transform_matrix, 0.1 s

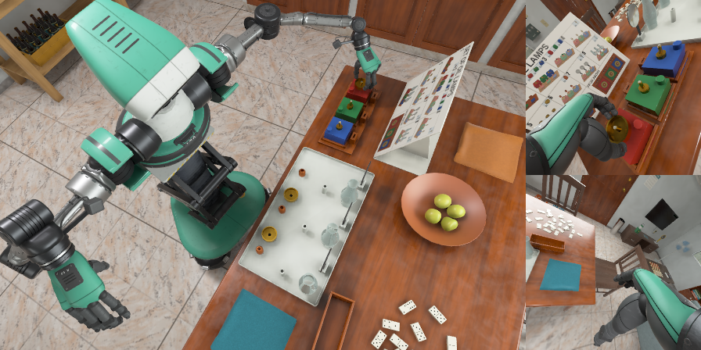R 398 -417 435, 0 0 -100, 94 -34 0, 96, tips 15 -12 123, 21 106 124, 4 106 125, -13 107 122, -28 104 102. L 413 660 97, -2 0 -100, -92 38 2, 52, tips 15 -11 124, 24 -78 125, 6 -78 125, -10 -43 56, -22 -41 51. Base. Camera 755 -260 1092, -36 31 -88, 78 62 -10
right matrix: 0.340 0.940 -0.003 0.398 0.940 -0.340 -0.004 -0.417 -0.004 -0.001 -1.000 0.435; gripper: 0.096; thumb: 0.015 -0.012 0.123; index: 0.021 0.106 0.124; middle: 0.004 0.106 0.125; ring: -0.013 0.107 0.122; little: -0.028 0.104 0.102
left matrix: -0.381 -0.924 -0.019 0.413 -0.925 0.381 0.004 0.660 0.004 0.019 -1.000 0.097; gripper: 0.052; thumb: 0.015 -0.011 0.124; index: 0.024 -0.078 0.125; middle: 0.006 -0.078 0.125; ring: -0.010 -0.043 0.056; little: -0.022 -0.041 0.051
base: 0.000 0.000 0.000

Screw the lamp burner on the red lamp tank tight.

right matrix: 0.340 0.940 -0.002 0.397 0.940 -0.340 -0.004 -0.417 -0.004 -0.001 -1.000 0.435
left matrix: 0.039 -0.999 -0.012 0.413 -0.999 -0.039 -0.002 0.660 0.002 0.012 -1.000 0.100; gripper: 0.061; thumb: 0.015 -0.009 0.124; index: 0.024 -0.084 0.125; middle: 0.006 -0.084 0.125; ring: -0.010 -0.042 0.057; little: -0.021 -0.040 0.053
